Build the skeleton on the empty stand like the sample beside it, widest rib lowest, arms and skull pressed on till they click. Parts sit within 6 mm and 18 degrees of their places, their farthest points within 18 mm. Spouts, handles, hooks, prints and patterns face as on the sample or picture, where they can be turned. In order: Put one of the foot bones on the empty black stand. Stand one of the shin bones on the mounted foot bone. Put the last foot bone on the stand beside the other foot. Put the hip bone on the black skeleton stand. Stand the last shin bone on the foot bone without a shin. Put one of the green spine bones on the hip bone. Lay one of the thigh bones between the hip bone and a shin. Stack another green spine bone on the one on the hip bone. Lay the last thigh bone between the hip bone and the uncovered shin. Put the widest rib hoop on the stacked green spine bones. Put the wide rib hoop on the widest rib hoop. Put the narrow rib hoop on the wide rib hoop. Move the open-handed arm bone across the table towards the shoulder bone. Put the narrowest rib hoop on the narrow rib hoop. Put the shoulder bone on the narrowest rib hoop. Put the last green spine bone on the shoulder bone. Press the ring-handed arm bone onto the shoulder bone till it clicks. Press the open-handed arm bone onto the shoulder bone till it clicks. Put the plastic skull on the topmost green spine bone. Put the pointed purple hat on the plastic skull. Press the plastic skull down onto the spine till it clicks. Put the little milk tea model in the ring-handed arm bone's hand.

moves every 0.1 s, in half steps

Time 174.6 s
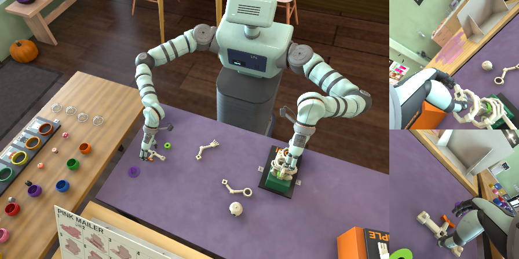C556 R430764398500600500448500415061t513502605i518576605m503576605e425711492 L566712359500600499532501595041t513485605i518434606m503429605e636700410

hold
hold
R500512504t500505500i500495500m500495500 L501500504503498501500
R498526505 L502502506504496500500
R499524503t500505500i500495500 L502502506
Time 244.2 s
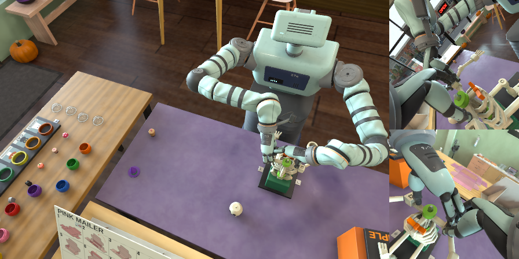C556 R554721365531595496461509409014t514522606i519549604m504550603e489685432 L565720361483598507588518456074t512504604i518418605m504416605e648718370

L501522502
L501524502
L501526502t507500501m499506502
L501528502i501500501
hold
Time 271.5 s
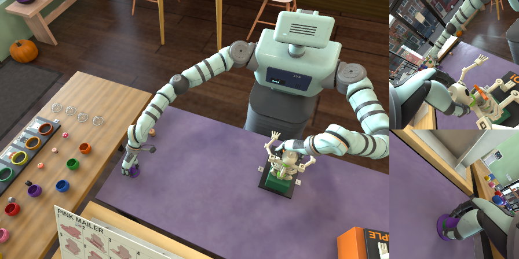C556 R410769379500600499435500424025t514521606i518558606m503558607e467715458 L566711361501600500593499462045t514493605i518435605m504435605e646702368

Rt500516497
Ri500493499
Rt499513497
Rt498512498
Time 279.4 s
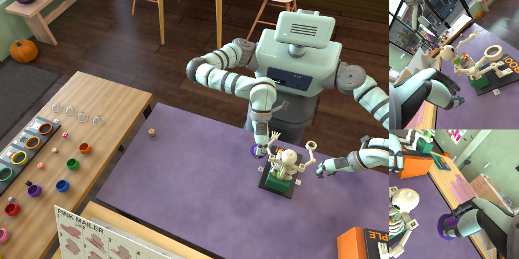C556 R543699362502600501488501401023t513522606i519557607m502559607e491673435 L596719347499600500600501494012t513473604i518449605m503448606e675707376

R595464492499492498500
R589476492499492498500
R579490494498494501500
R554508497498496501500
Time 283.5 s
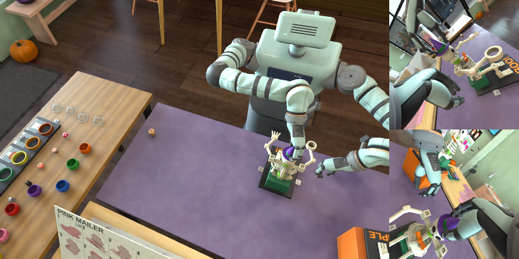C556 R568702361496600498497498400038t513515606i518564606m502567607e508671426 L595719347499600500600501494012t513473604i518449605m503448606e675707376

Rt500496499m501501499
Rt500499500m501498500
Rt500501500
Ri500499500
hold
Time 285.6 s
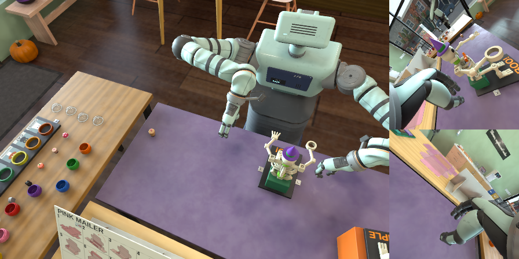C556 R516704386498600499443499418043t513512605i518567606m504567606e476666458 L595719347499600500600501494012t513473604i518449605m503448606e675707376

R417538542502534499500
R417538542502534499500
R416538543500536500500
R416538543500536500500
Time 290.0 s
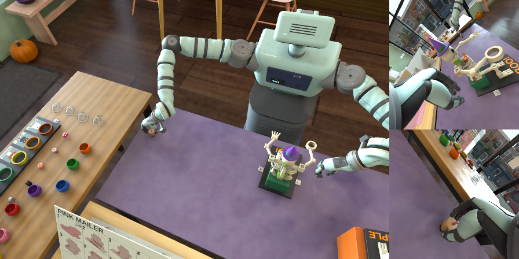C556 R427765429500600500402500519030t514519605i518562606m504563606e460689492 L595718347499600500600500494012t513473604i518449605m503448606e675707376

Ri500494500m500494500
Ri500494500m500494500
Rt500505499i500494500m500494500
Rt500507498i501494499m499493499
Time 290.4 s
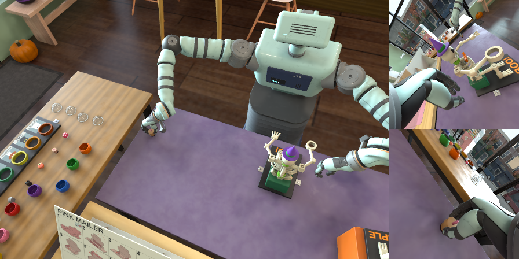C556 R427765429500600500402500519023t514522605i518557606m503558607e460689492 L595718347499600500600501494012t513473604i518449605m503448606e675707376

Rt500509498i501493499
Rt500511498i500494499
Rt500513497
Rt500515497
hold
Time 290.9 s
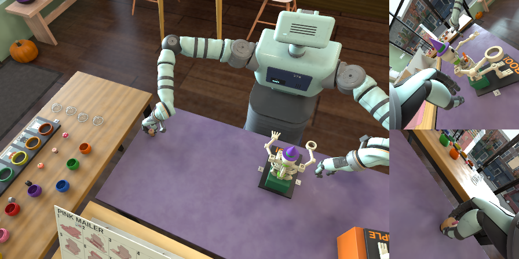C556 R427765429500600500402500519022t514523605i519557606m502558607e460689492 L595718347499600500600501494012t513473604i518449605m503448606e675707376

hold
hold
R501498502
R501500502
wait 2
R506486500
R518472497500498500500
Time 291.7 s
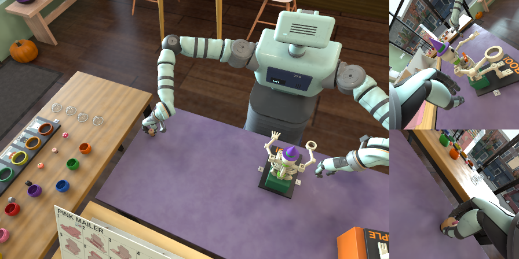C556 R428764428500600500402500519022t514523605i519557606m502558607e460689492 L595719347499600500600500494012t513473604i518449605m503448606e675707376

R536460493500494500500
R555454486500488500500
R571450479500480500500
R583450477500476500500e504482494
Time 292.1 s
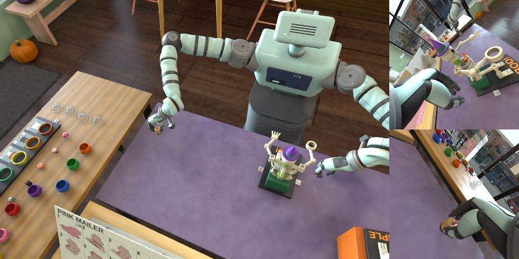C556 R439755425499600499400499510022t514523605i519557606m502558607e461686494 L595718347499600500600500494012t513473604i518449605m503448606e675707376

R589452475502472499500
R591456474501468497500
R591458474499466498500
R591458474500466500500
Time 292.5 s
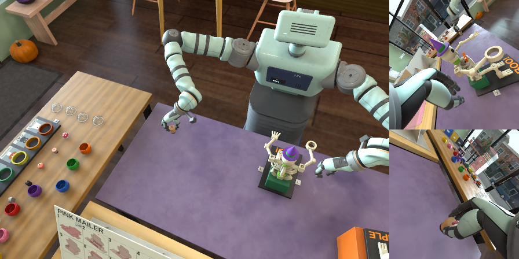C556 R458746419499600499401499486022t514523605i519557606m502558607e462682493 L595719347499600500600500494012t513473604i518449605m503448606e675707376

R589462475502466499500
R584462475502464499500
R583464475500464500500
R580464479499464498500e508482469
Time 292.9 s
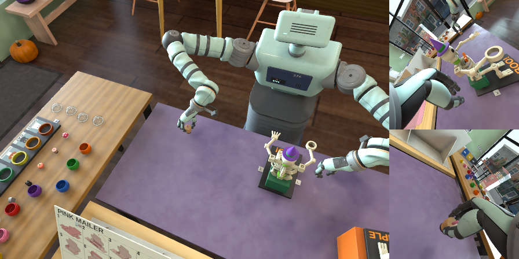C556 R475739414499600500407499463022t514523605i519557606m502558607e462680487 L595719347499600500600500494012t513473604i518449605m503448606e675707376

R578464479499464498500
R576466480502464499500
R573468479502464499500
R573468479499464498500
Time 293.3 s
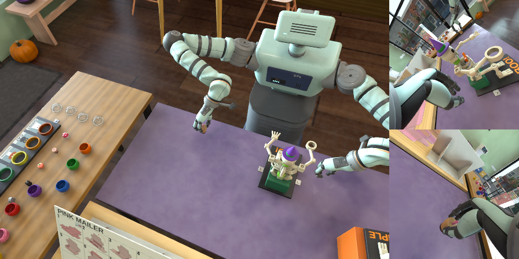C556 R494731408499600501423499437022t514523605i519557606m502558607e464676480 L595718347499600500600500494012t513473604i518449605m503448606e675707376

R572466481499464498500
R570468482500464500500
R569468480500464500500
R571468479500464500500
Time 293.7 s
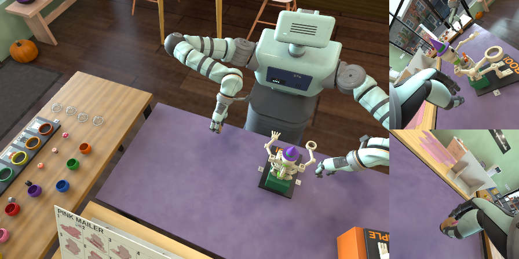C556 R507725404498600500440499420022t514523605i519557606m502558607e467673472 L595718347499600500600500494012t513473604i518449605m503448606e675707376

R570468482500464500500
R570468482499464498500
R570468482499466498500
R572468481497466499500
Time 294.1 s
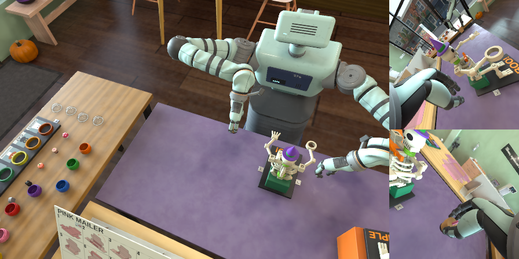C556 R525718399498600500467500405022t514523605i519557606m502558607e471671463 L595719347499600500600500494012t513473604i518449605m503448606e675707376

R572466481498464501500
R571466479500464500500
R573466479499464498500
R576466480499464498500
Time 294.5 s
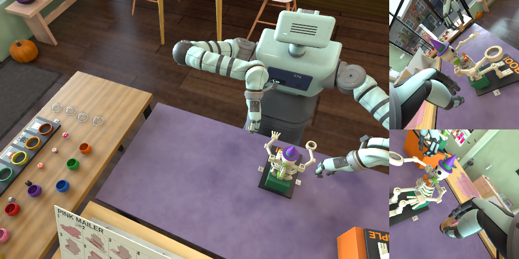C556 R541711394498600499495499400022t514523605i519557606m502558607e477669453 L595719347499600500600501494012t513473604i518449605m503448606e675707376

R578466479500464500500
R578464479498464501500
R581464478497464499500
R585464476497466499500
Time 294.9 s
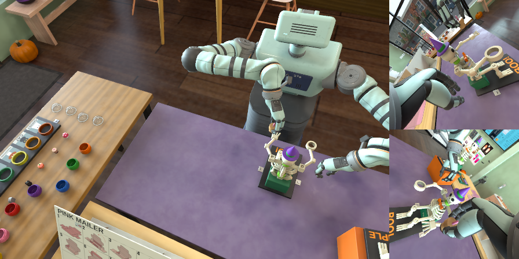C556 R557704389498600499519499402022t514523605i519557606m502558607e487668442 L595719347499600500600501494012t513473604i518449605m503448606e675707376

R591468476499466498500
R593474475499466498500
R593486474497470499500
R591502474497472499500
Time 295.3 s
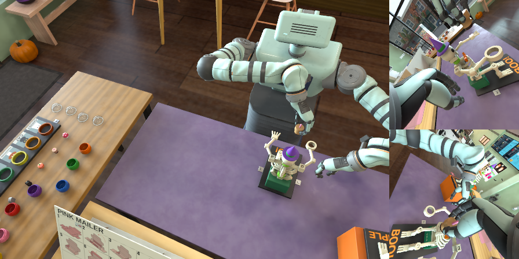C556 R580698382498600498546499411022t514523605i519557606m502558607e502668431 L596719347499600500600501494012t513473604i518449605m503448606e675707376

R574528481497476499500
R551548487497482499500
R524548495499488498500
R508536499499494498500
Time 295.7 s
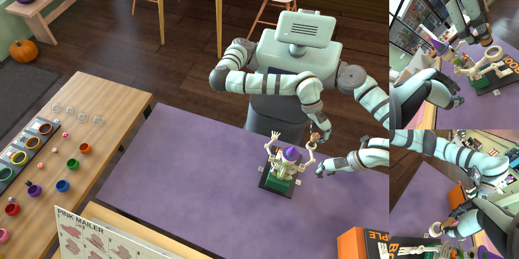C556 R592706379499600498558499419022t514523605i519557606m502558607e510676423 L596719347499600500600501494012t513473604i518449605m503448606e675707376

R501520502
R499508503
hold
R500498504500498500500
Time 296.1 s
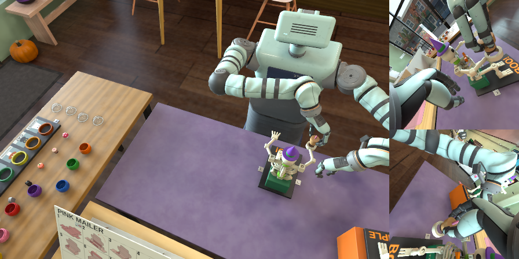C556 R593710378499600497559498419022t514523605i519557606m502558607e510678423 L596719347499600500600501494012t513473604i518449605m503448606e675707376

hold
hold
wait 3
R497496503
hold
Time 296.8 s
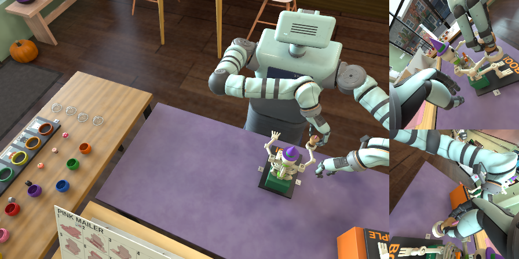C556 R593710379499600497560498420022t514523605i519557606m502558607e509678423 L596719347499600500600501494012t513473604i518449605m503448606e675707376

hold
hold
R500502504501504504500
R501508504502506506500
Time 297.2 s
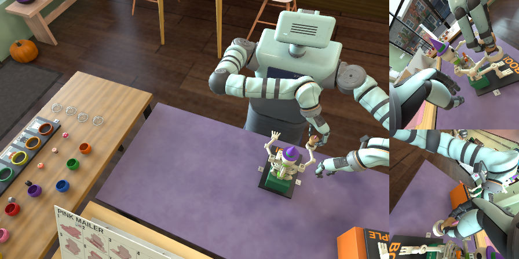C556 R593711379497600498558500419022t514523605i519557606m502558607e510677423 L595719347499600500600501494012t513473604i518449605m503448606e675707376

R501508502500504504500
R501506502
R500506504500500500500
R497508503
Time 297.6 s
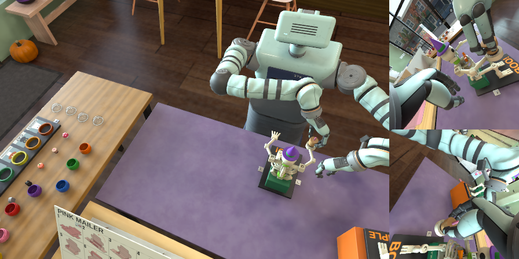C556 R593713379496600498558501418022t514523605i519557606m502558607e511678422 L596719347499600500600501494012t513473604i518449605m503448606e675707376

R497512503
R499514503
R499512503
R499508503
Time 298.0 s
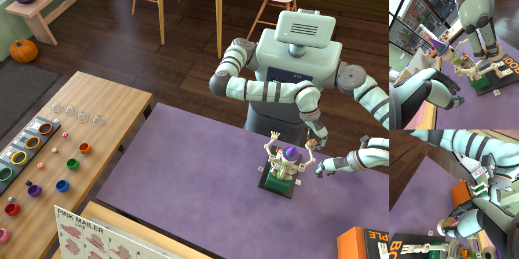C556 R593717379496600498558501418022t514523605i519557606m502558607e510680422 L595719347499600500600501494012t513473604i518449605m503448606e675707376

R499502503
hold
hold
R499498503t499501499i500497499m500497499 L513486506t499506500i500494500m500494500
R501498502t501500500i500499500m500499500 L528474511t499511500i500488500m500489500
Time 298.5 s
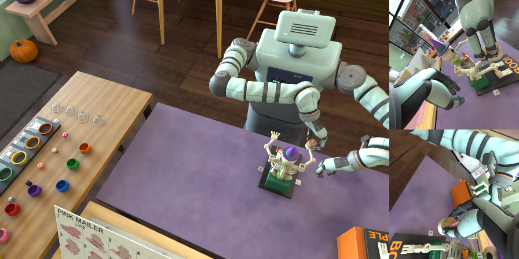C556 R593717379496600498558501418022t514523605i519557606m502558607e510680422 L596718347499600500600501494013t513474604i518448606m503448606e676706376

Rt500499500i500501500m500501500 L541464517t500516500i500484500m500485500
R501494502i500502500m500502500 L553456521t500517500i500483500m500483500
R499484503t500499500i500503500m500503500 L562448524t500518500i500482500m500482500
R498470505t500498500i500503500m500503500 L566444522t500514500
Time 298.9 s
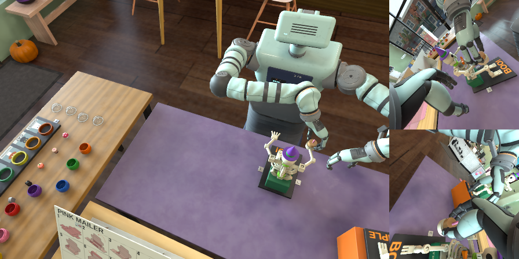C556 R593716378496600498558501418026t514521606i519559606m502560607e511679422 L608709351499600499600501494055t512494605i518426606m503427606e685700382

R495454510t499493499i500506499m501506499 L562446522t500508500
R493442515t499489499i499510499m501510498 L553452521
R487436528t499486499i499513499m501513498 L541464517
R478434545t499484499i499515499m501515499 L528474513
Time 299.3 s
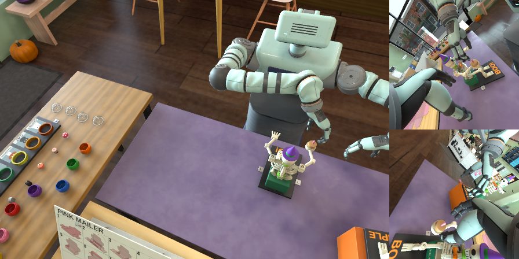C556 R591705382496600498558501418047t513510605i518570606m503570605e510672425 L620699355499600499600501494069t512502605i518420606m503420606e693693389

R472444562t500487500i500511500 L516482509
R467460572 L507490506
R467476572t500497500
R471488564
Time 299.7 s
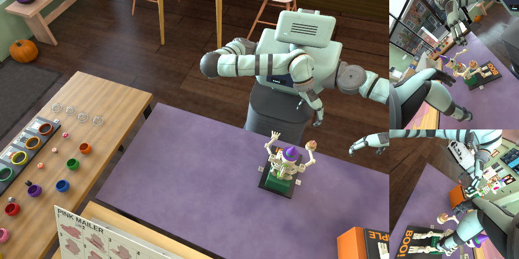C556 R586697394497600498557500418070t513498605i518581605m504581605e501665433 L622697355499600500600501494069t512502605i518420606m503420606e694691390

R479496551
R484498536
R490500523 L501496502
R494498513
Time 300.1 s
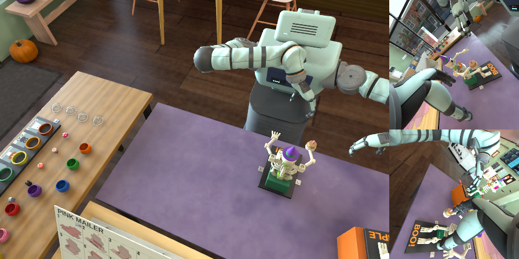C556 R581696404496600498558500418070t513498605i518581606m504581605e497663437 L623697355499600500600501494069t512502605i518420606m503420606e694691390

hold
hold
hold
hold
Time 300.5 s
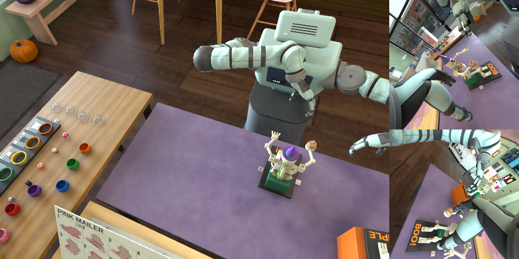C556 R581696404496600498558501418070t513498605i518581606m504581605e497662437 L623697355499600500600501494069t512502605i518420606m503420606e694691390

hold
hold
hold
hold
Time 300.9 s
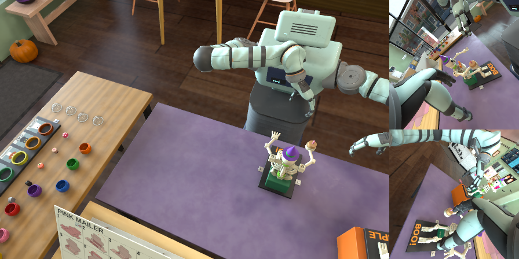C556 R581696404496600498558501418070t513498605i518581606m504581605e497662437 L623697355499600500600501494069t512502605i518420606m503420606e694691390

done
